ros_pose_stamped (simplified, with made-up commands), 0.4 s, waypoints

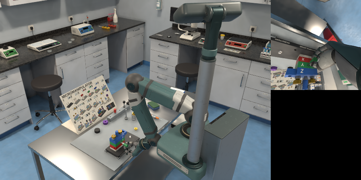R 430 135 78, 99 8 -13, -15 42 -90, 10, tips 15 34 124, 23 59 125, 6 60 125. Base. Camera -471 875 1125, 65 -58 -49, -67 -74 0
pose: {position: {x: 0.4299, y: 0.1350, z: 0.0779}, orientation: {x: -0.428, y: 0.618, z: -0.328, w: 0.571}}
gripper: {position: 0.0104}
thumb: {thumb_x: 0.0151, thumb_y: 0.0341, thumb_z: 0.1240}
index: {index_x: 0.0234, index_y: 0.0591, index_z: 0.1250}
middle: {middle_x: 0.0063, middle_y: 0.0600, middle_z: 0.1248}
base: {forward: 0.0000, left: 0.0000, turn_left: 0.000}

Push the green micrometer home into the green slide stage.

pose: {position: {x: 0.4501, y: 0.1388, z: 0.0775}, orientation: {x: -0.433, y: 0.614, z: -0.334, w: 0.569}}
gripper: {position: 0.0000}
thumb: {thumb_x: 0.0173, thumb_y: 0.0500, thumb_z: 0.1185}
index: {index_x: 0.0218, index_y: 0.0508, index_z: 0.1221}
middle: {middle_x: 0.0059, middle_y: 0.0512, middle_z: 0.1210}
